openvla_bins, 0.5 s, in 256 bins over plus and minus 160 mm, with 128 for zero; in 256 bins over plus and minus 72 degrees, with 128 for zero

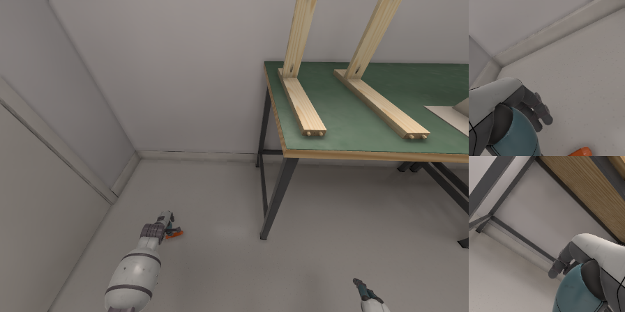R 405 477 552, 22 30 93, 20 -94 26, 55, tips 22 7 153, 21 109 155, 9 54 93. L -363 404 956, 0 69 72, 32 68 -66, 55, tips 21 -20 153, 33 -96 155, 9 -96 155. Base. Head 2 46. Camera 1089, 0 -70 -72

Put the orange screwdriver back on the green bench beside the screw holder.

128 128 128 128 128 128 118 128 128 128 128 128 128 128 128 128 130 173 168 128 128 129 99 128 126 128 128 130 128 128 132 128 128 128 128 128 128
